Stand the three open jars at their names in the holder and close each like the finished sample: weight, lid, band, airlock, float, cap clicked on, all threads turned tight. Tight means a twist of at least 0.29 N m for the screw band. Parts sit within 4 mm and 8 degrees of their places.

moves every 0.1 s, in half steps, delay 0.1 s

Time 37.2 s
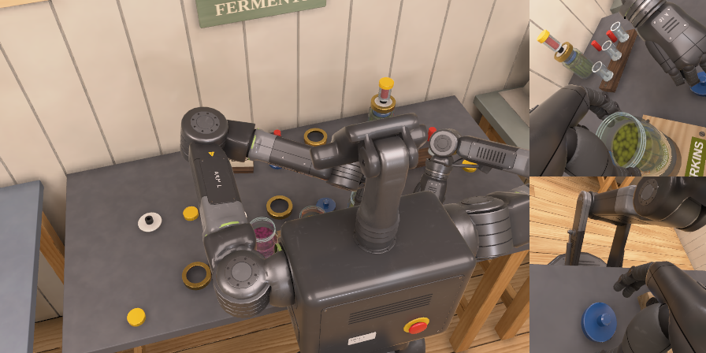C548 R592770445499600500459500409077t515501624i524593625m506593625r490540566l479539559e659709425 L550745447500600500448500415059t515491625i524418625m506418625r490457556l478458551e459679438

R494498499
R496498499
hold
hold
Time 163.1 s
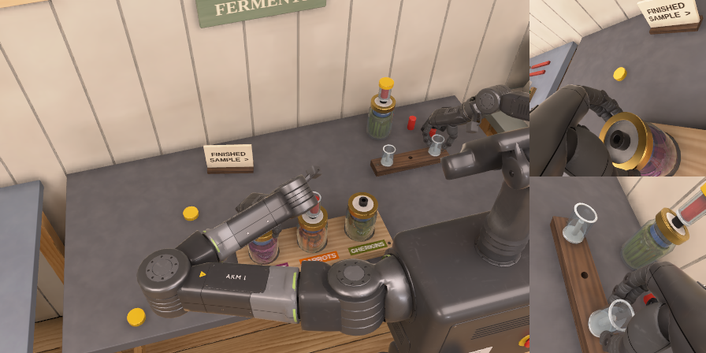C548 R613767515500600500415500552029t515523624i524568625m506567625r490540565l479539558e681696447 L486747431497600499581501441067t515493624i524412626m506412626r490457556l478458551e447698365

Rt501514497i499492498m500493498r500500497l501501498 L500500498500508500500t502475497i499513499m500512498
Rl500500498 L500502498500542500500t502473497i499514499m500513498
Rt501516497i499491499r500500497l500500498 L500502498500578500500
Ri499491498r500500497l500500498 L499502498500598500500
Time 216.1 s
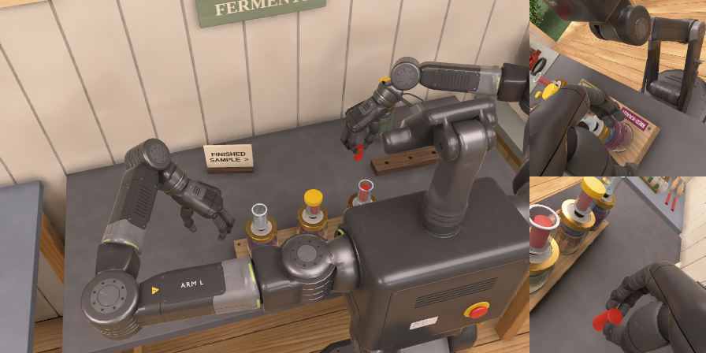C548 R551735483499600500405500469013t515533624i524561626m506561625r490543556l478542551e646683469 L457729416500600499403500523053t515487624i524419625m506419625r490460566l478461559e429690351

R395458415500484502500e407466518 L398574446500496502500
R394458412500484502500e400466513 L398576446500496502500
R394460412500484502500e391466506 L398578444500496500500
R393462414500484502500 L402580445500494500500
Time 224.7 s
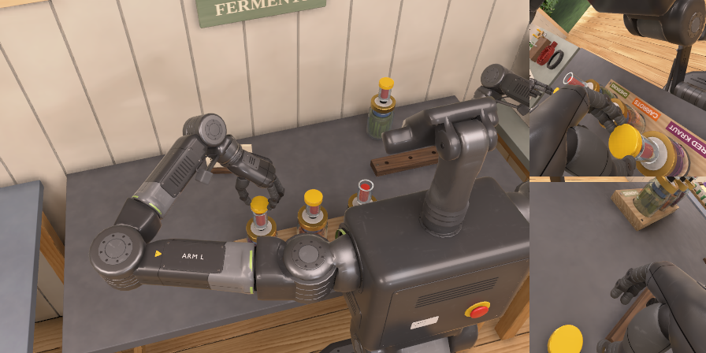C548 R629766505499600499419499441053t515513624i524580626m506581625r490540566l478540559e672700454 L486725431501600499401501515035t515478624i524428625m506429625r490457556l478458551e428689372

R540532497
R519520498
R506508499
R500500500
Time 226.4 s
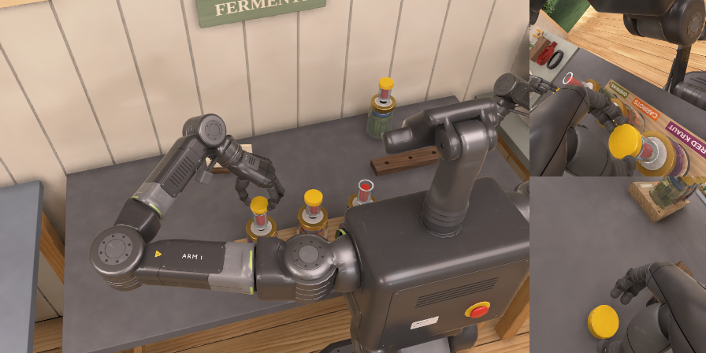C548 R638774505500600500419500441053t515513624i524580626m506581625r490540566l478540559e673703452 L486725431501600499401501515035t515478624i524428625m506429625r490457556l478458551e428689372

R498510500
R500510498
R500510500 L499502498498500500500
R500510500t500504500i500496500m500496500 L499504498t503479495
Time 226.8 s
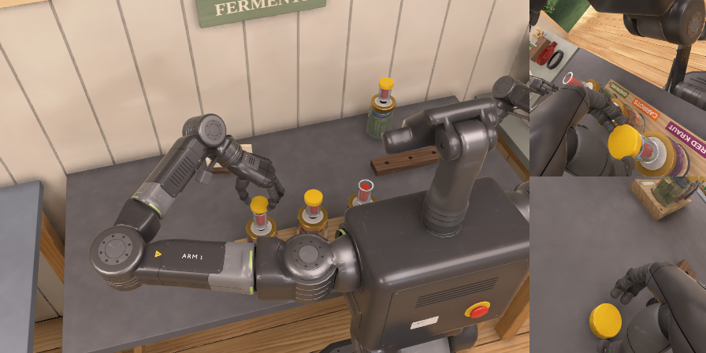C548 R638776505500600500419500441053t515513624i524580626m506581625r490540566l478540559e672704453 L486725431501600499401501515035t513478624i524428625m505428625r490457556l478458551e428689372

R500510500t500505500i500495500m500495500 L499508498
R500510498t500505500i500495500m500495500 L498508500
Rt500504500i500494500m500495500 L500510498
Rt500504500i500494500m500495500 L500508498
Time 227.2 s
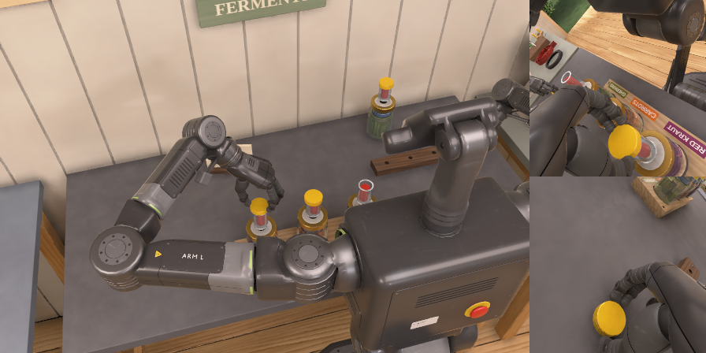C548 R638778505500600500419500441044t515517624i524576626m506576625r490540566l478540559e672705453 L486726431501600498401501515035t514478624i524428625m505429625r490457556l478458551e427689372

Rt500504500i500494500m500495500 L500510498
Rt500499500i500499500m500495500 L499508498
Rt501502500i499498500m500499500 L500510498
Rt501511498i499494498m500497498r500500499l500500499 L500508498
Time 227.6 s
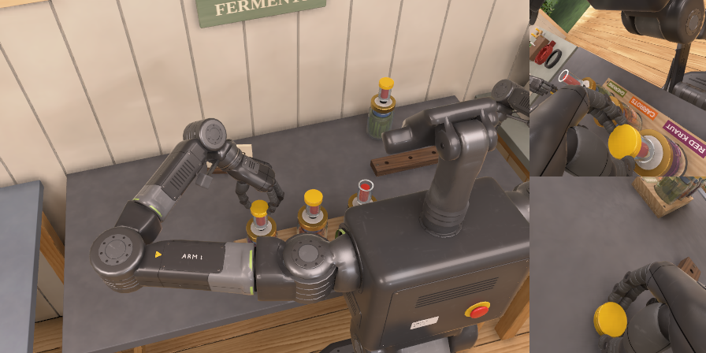C548 R638779505500600500419500441038t515518625i524572626m506571626r490540566l478540559e672705453 L486728431501600498401501515035t514478624i524428625m505429625r490457556l478458551e427690372

Rt502519496i499491498m500494497r500500497l501500497
Rt501517497m500494498
Ri499491498m500493498r500500497
Rt501516497r500500497l500500498
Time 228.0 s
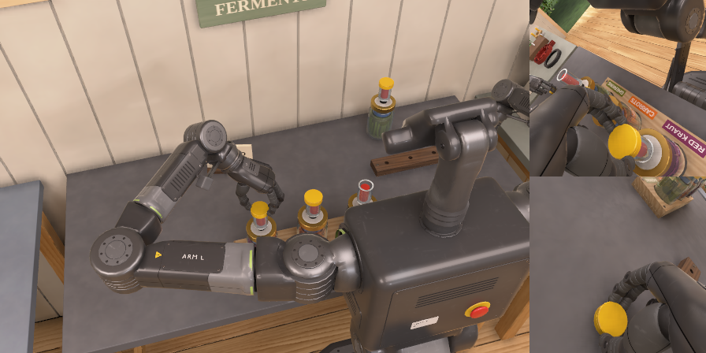C548 R638779505500600500419500441036t515520624i524571625m506571625r490540563l479540557e672705453 L486729431501600498401501515035t514478624i524428625m505429625r490457556l478458551e427690372

Rt501517496i498490498l500500498
Rm500492498r500500497l500501498 L498504500t505467489i497518495m500516495l500500501
Rt501518496r500500497l500501498 L498510500t506460484i497522493m500520493
Rl500501498 L500514498t506458483i497523493m500521492
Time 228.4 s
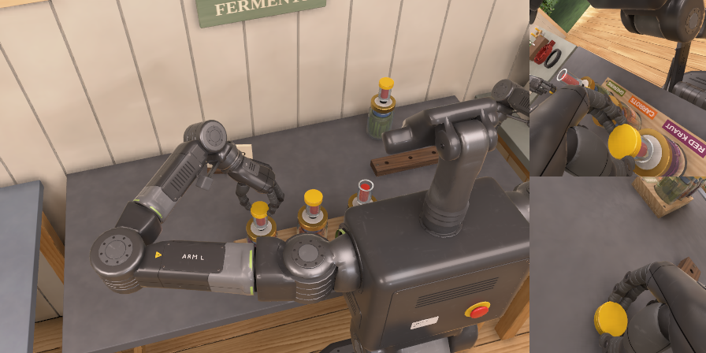C548 R638779505500600500419500441036t515520624i524571626m506571625r490540560l479540554e672705453 L486729431501600498401501515035t514478624i524428625m505429625r490457556l478458551e427690371

Ri499489498r500501498l500501498 L500514498
Rt501519496l500501498 L499516498l501500500
Rm500491497 Lm500520493
Rt502520495i498489497r499501499 L498516500t505458482i497521494m500521492
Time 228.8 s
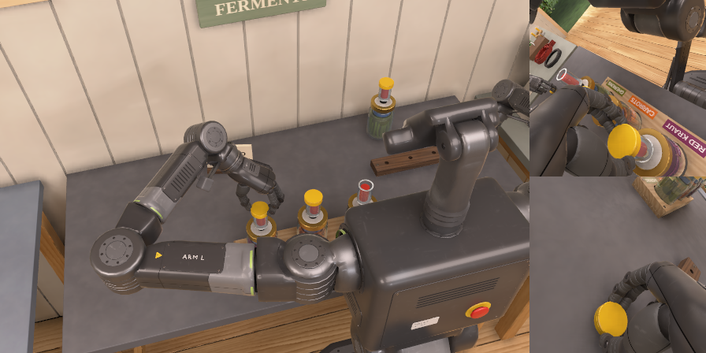C548 R638779505500600500419500441035t514520624i524571626m506571625r491540558l478541552e672705453 L486730431501600499401501515034t514478624i525429625m506430625r490457556l478458551e427690371

hold
Rt502521495r499501499
Ri499488497r500501499 L499516498
Rm500490497r500502499
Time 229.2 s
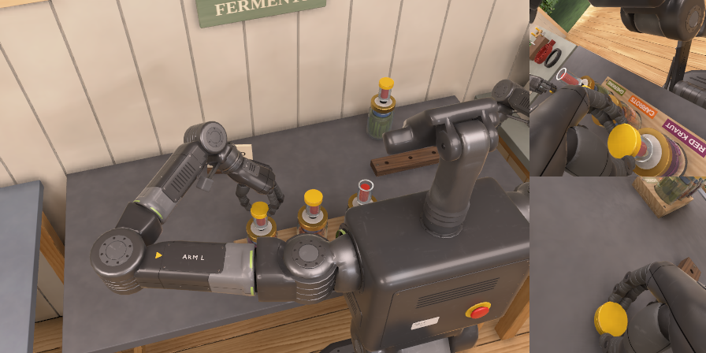C548 R638779505500600500419500441035t514520624i524571626m506571625r490541557l478542551e672705453 L486730431501600499401501515034t514478624i525429625m506430625r490457556l478458551e427690371

R498494500t502522495 L499514498498500500500t503469490i497515496m499515495
R495476497 L499508498t501491498i499504499m500505499
R485456492 L499504498t500501500i500499500m500499500
R467438482e520468486 Lt500501500i501498500
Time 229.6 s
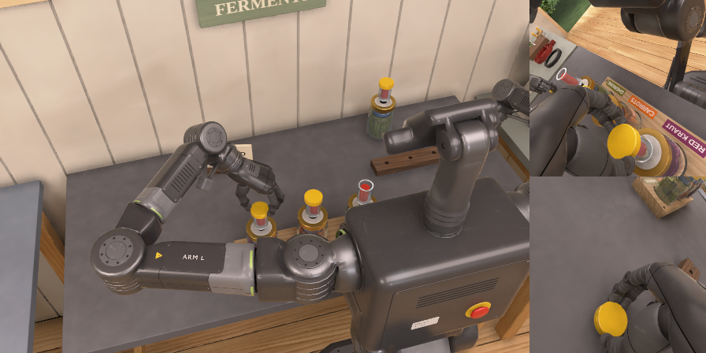C548 R638777505500600500419500441035t514520624i525570625m506571625r490543556l478542551e672705453 L486730431501600498401501515035t514479624i524429625m506429625r490457556l478458551e427690371

R450432467 Lt500501500i500498500m500498500
R429424454 Lt500501500i500498500m500498500
R415422442 Lt501506500i500494500m500494500r500501502l500501501
R408420440500500500500 Lt501508500i499492500m500491500r500502504l500502503
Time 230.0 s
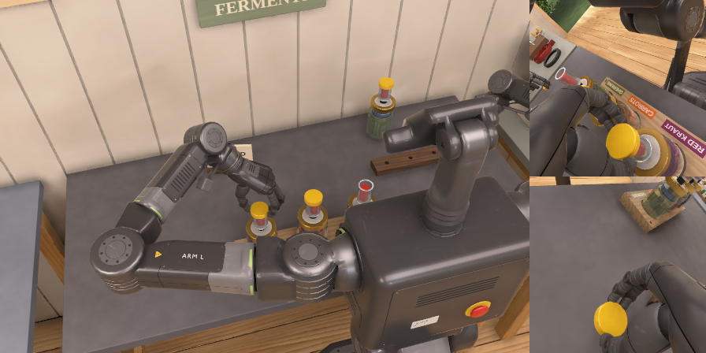C548 R629765499500600500419500441035t514520624i525570625m506571625r490543556l478542551e677699449 L486731431501600498401501515040t514481624i525426625m506427625r490457556l478458551e427690371

R405422435e508474494 L500496500t501505500i499495500m500494500r500501503l501503504
R404426437498500500500e497476505 Lr500501506l501501505
R402428437e491476512 L500492500
R402430437e486478517 L500476500500498500500t500499500l500500503
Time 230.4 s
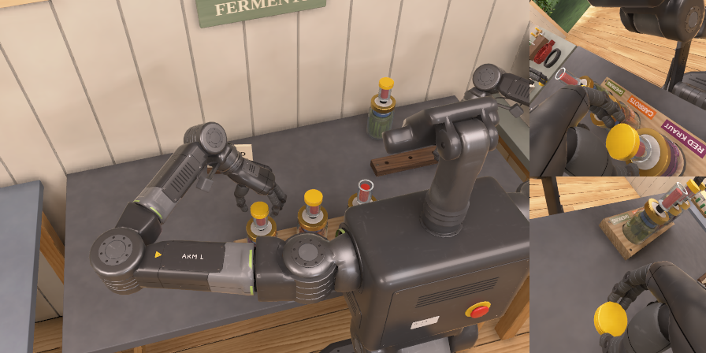C548 R611750487501600501419501441035t514520624i525570625m506571625r490543556l478542551e678694448 L486730431501600498401501515053t515488624i524419625m506419625r490459560l479461555e427690371

R401430434 L500450500500492500500r500500502
R401430434 L500422500502476500500r500500502l500500502
R399432432 L500404500502460500500
R399434432e449466541 L500390498502448500500l500500501
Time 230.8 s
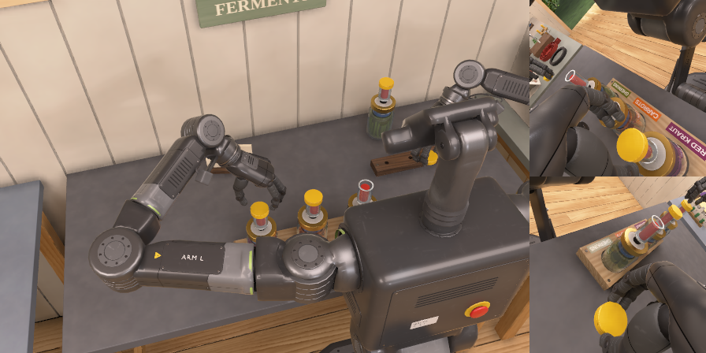C548 R592737475501600500419501441035t514520624i525570625m506571625r490543556l478542551e674690452 L486722431501600498400501509052t515487624i524420625m506419625r490459565l479461558e427688371

R397438432498500500500t503522495 L500386498500442502500r500501501
R399442434 L500396498500448502500
R399450434 L500414500500458500500
R400458436e420462540 L502436500500472500500e500490500
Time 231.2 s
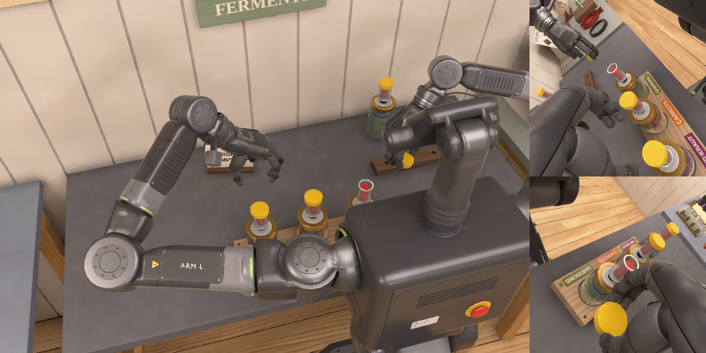C548 R572725461502600500419502441035t515520624i525570625m506571625r490543556l478542551e663683461 L486701431500600499404500473052t515487624i524420625m506419625r490460566l478461559e428684367

R406474438e417464535 L502456500500482500500
R422496448e429478528 L502476500
R442516459e443494521
R468530478e468508513
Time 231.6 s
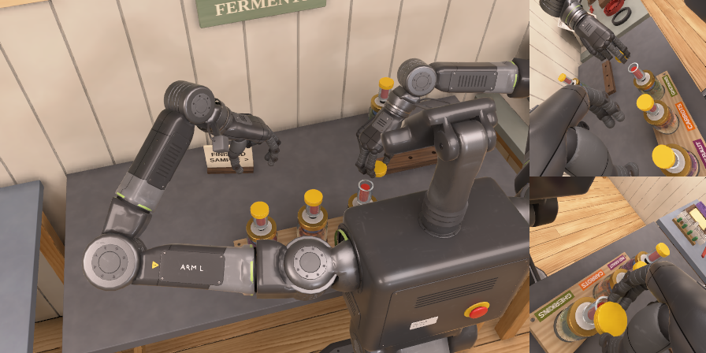C548 R554719449502600500419502441035t515520624i525570625m506571625r490543556l478542551e647677468 L485692431501600500408501460052t515487624i524420625m506419625r490460566l478461559e428682368

R486532488e488512507
Re497512503
hold
R502500500
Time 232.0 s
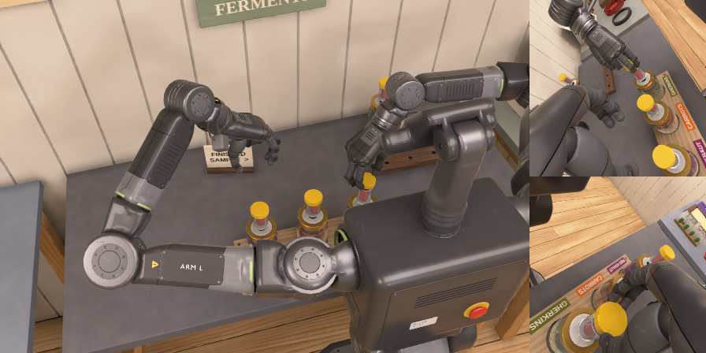C548 R549725446502600499419501441035t515520624i525570625m506571625r490543556l478542551e643678470 L485692431501600499408500460052t515487624i524420625m506419625r490460566l478461559e428682368

hold
hold
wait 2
R506498499 L506498501
hold
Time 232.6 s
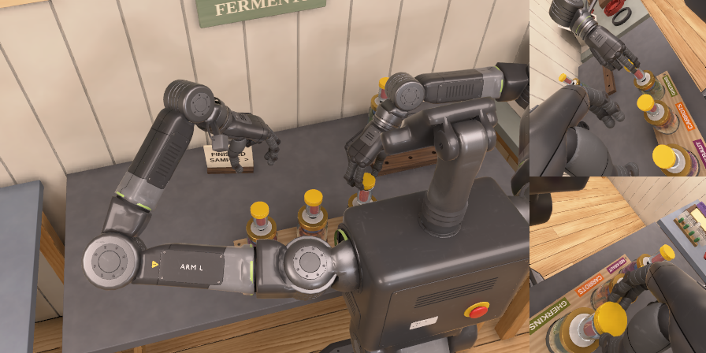C548 R549725446502600499419501441035t515520624i525570625m506571625r490543556l478542551e643679470 L485692431501600499408500460052t515487624i524420625m506419625r490460566l478461559e428682368

hold
hold
hold
R502500500498500500500
R503504503498500501500
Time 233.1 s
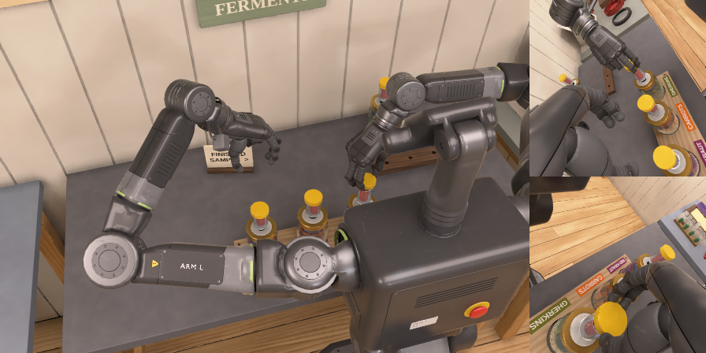C548 R549725446502600499419501441035t515520624i525570625m506571625r490543556l478542551e643679470 L486692431501600499408500460052t515487624i524420625m506419625r490460566l478461559e428682368

R503506503
R503508503
R502508500
R502510499
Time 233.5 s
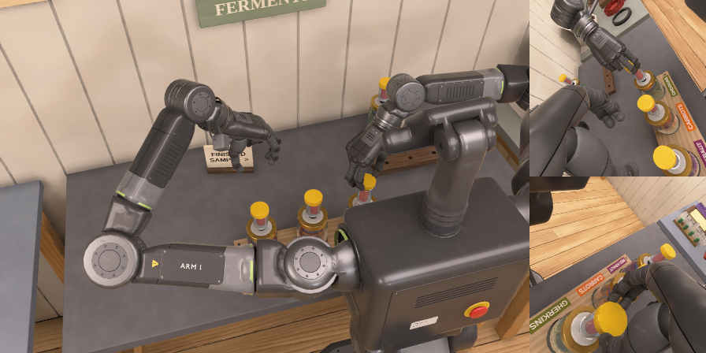C548 R549726447501600498419500441035t515520624i525570625m506571625r490543556l478542551e644680470 L486692431501600499408500460052t515487624i524420625m506419625r490460566l478461559e428682368

R502508499
R502508499
R502508500
R502510500
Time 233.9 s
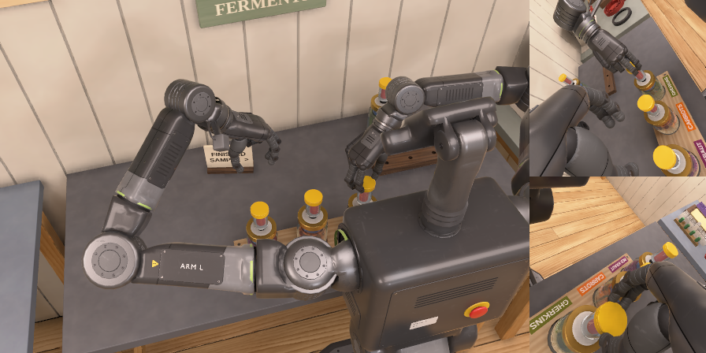C548 R549728447501600498419500441035t515520624i525570625m506571625r490543556l478542551e644681470 L486692431501600499408500460052t515487624i524420625m506419625r490460566l478461559e428682368

hold
hold
hold
R502504499t504534489i497482495m499485495
R502510499t505542484i496477493m499481493
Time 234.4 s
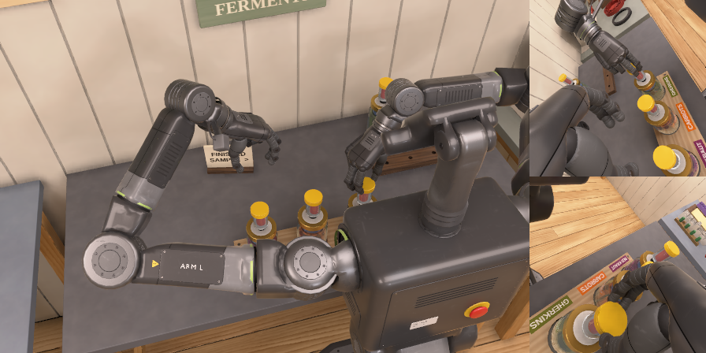C548 R549729447501600498419500441035t515520624i525570625m506571625r490543556l478542551e643682470 L486692431501600499408500460052t515487624i524420625m506419625r490460566l478461559e428682368

R502514500t505543482i496476492m499480492
R504516501
R504518501t505543482 L502498500
R502518500
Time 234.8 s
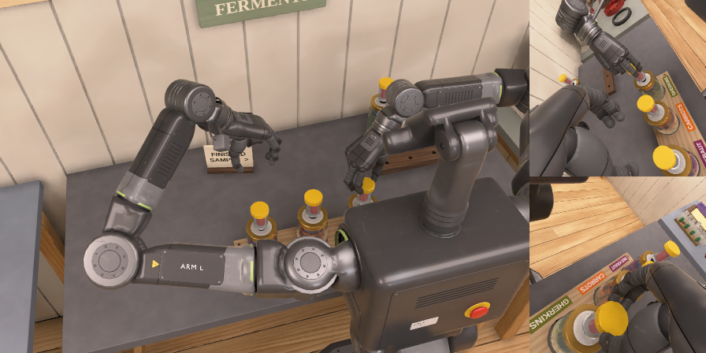C548 R549730447501600498419500441034t515521624i524570625m505570625r490543556l478542551e643682470 L486692431501600499408500460052t515487624i524420625m506419625r490460566l478461559e428682368

R502518500
hold
hold
R504516501498492500500
R504510501498464500500
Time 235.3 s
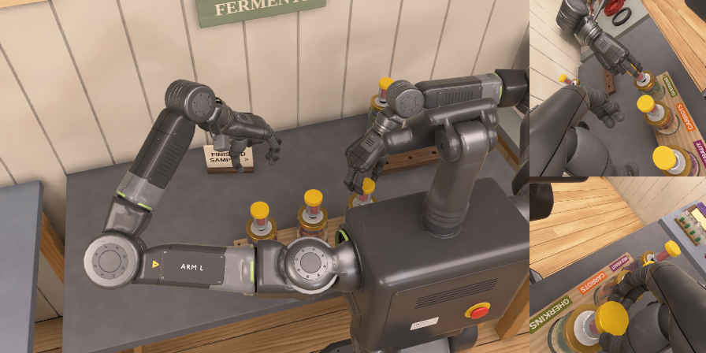C548 R549730447501600499419500441034t515521624i524570625m505569624r490543556l478542551e643682470 L486692431501600499408500460052t515487624i524420625m506419625r490460566l478461559e428682368

R502506500500434498500
R502504500500416498500
R502504500500412500500
R502504499498412500500
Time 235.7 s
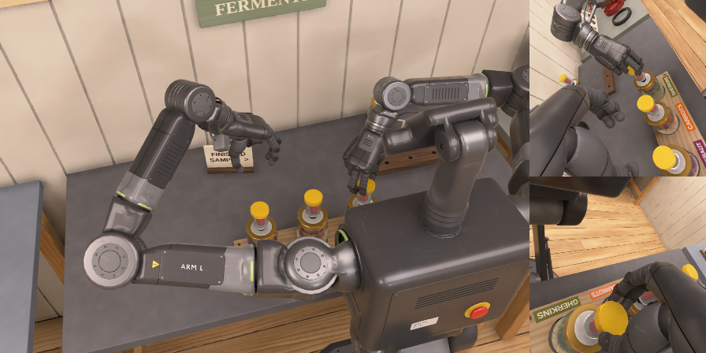C548 R549730447501600499438500421034t516521624i524570625m505569624r490543556l478542551e636686473 L486692431501600499408500460052t515487624i524420625m506419625r490460566l478461559e428682368

R502504499500420500500
R502504499500448500500
hold
hold
